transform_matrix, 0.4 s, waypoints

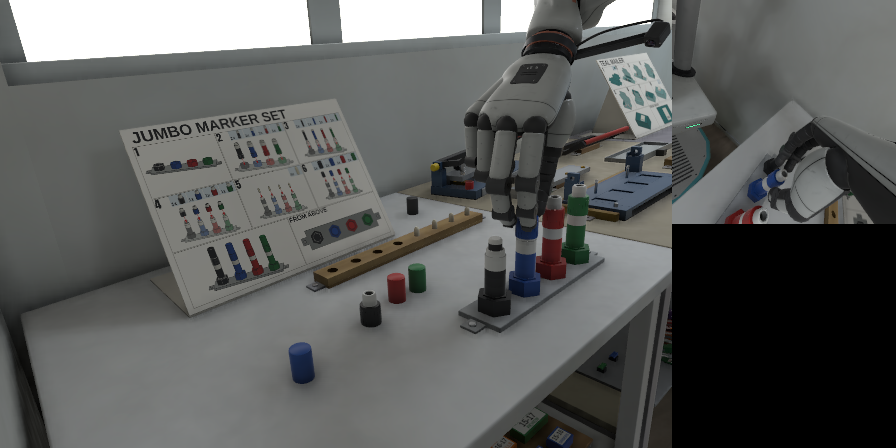R 474 106 975, 1 5 -100, -37 93 4, 37, tips 21 38 177, 34 96 178, 9 96 178, -14 57 94, -31 55 85. Base. Camera 60 553 1167, 87 -37 -32, -42 -90 -10
matrix: -0.929 -0.370 0.009 0.474 -0.369 0.928 0.048 0.106 -0.026 0.041 -0.999 0.975; gripper: 0.037; thumb: 0.021 0.038 0.177; index: 0.034 0.096 0.178; middle: 0.009 0.096 0.178; ring: -0.014 0.057 0.094; little: -0.031 0.055 0.085
base: 0.000 0.000 0.000

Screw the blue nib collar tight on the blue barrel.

matrix: -0.796 -0.605 0.000 0.475 -0.605 0.796 0.003 0.107 -0.002 0.002 -1.000 0.967; ring: -0.014 0.058 0.093; little: -0.030 0.055 0.085
